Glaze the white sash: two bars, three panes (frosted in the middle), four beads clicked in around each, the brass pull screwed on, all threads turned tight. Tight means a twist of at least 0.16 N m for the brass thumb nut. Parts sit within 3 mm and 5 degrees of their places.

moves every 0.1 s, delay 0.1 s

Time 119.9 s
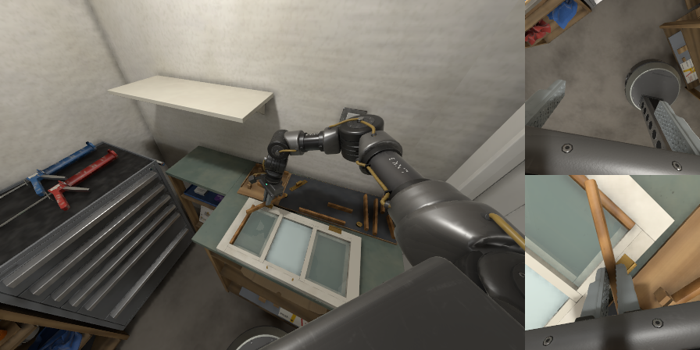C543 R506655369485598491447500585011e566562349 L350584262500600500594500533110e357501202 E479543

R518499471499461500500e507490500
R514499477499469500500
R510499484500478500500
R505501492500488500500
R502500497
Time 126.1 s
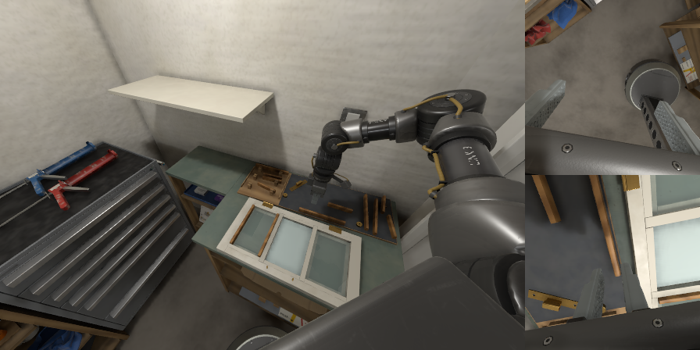C543 R555643363500600500460500408022e602544338 L351584262500600500594500533110e357501202 E479543

R517525493e515522494
R526539489
R528543489
R521540493
R510531496
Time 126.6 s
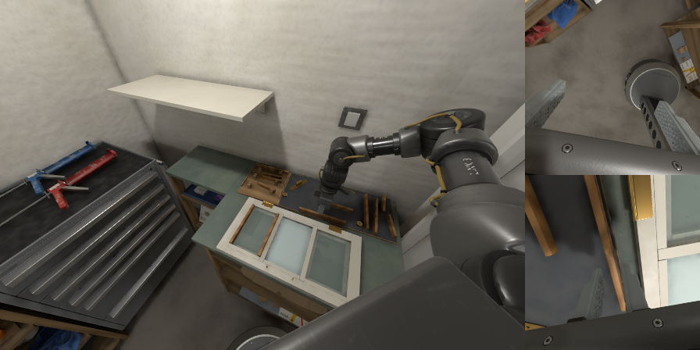C543 R564658359500600499459499409022e608553335 L350583262500600500594500533110e357500202 E479543

R501517499
hold
hold
hold
R501500500
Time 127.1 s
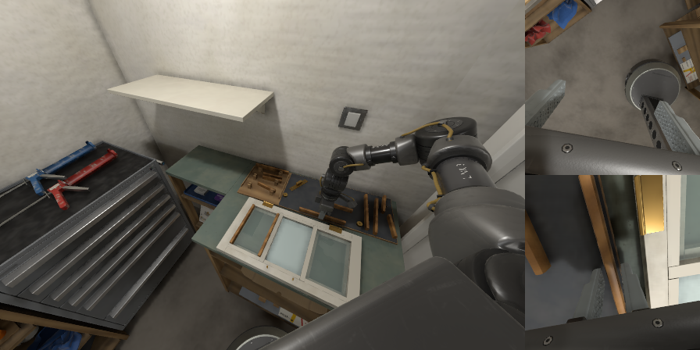C543 R566664358500600500460500409022e608558335 L351583263500600500594500533110e357501202 E479543

R501500500500500500478
hold
hold
hold
hold
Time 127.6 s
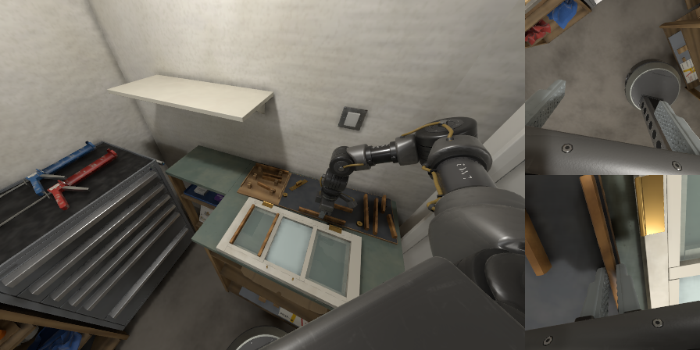C543 R566664358500600500460500409011e608558335 L351583262500600500594500533110e357500202 E479543

hold
R499493500500499500500
R497481500500497500500
R489474498500489500500
R478478495500476500500
R468487493500466500500
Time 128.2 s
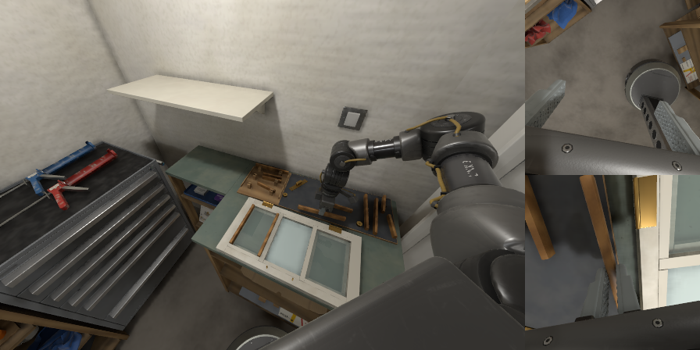C543 R563657358500600500469500405011e609554335 L350583262500600500594500533110e357500202 E479543

R463494493500461500500
R462499493500459500500e467494516
R462500492500458500500
R462499492500459500500
R463499491500460500500
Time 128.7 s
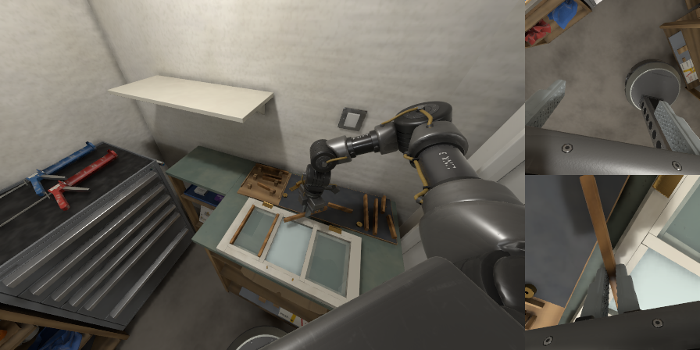C543 R545656355500600500536500407011e595552342 L350584262500600500594500533110e357501202 E479543

R463499492500460501500
R464500492500461501500
R468500494500465500500
R475500495500473500500e473496505
R485499497500483500500e483494503
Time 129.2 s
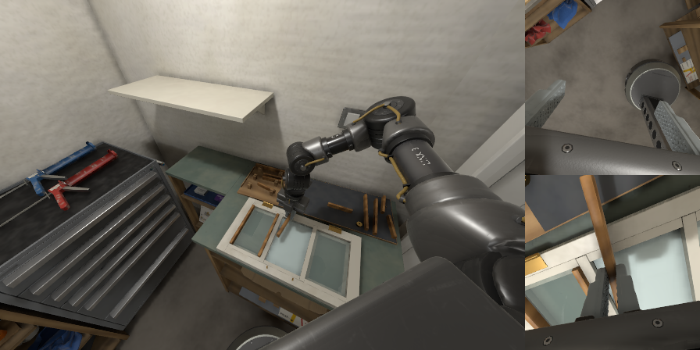C543 R528655352500600500585500447011e579551347 L350584262500600500594500533110e357501202 E479543

R494499498
hold
hold
R500500501500500500500
hold
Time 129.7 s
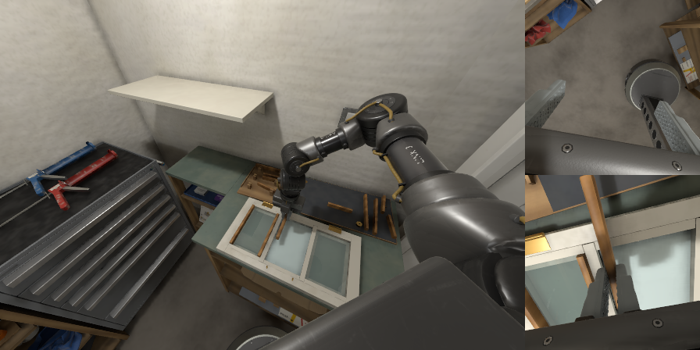C543 R525655351500600500590500456011e574549348 L350584262500600500594500533110e357501202 E479543

R498500497
R492501482501500500500
R484503466502500499500
R479504457502500499500
R479504458502500499500
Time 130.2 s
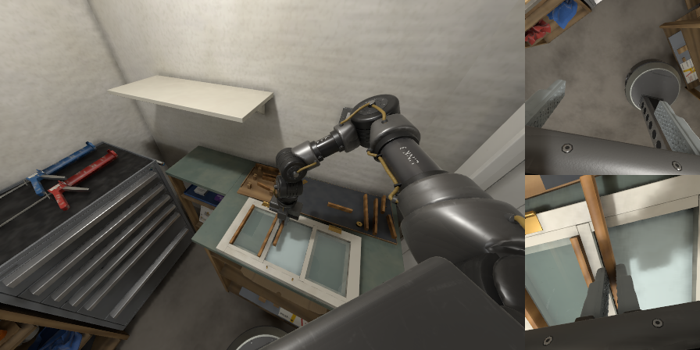C543 R519656341501600502590500456011e567551349 L350583262500600500594500533110e357501202 E479543

R484507473
R491510490
R497511501
R499508502
R499504500
